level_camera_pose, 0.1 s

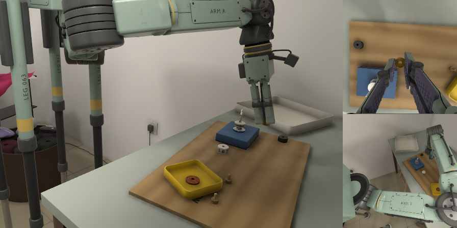R 248 229 651, 25 96 -13, -46 0 -89, 17. Base. Camera 348, 2 35 94, 100 -7 0
R562557413525596487454500411017 B500500500

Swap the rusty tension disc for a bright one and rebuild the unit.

R559553421525596487455500411008
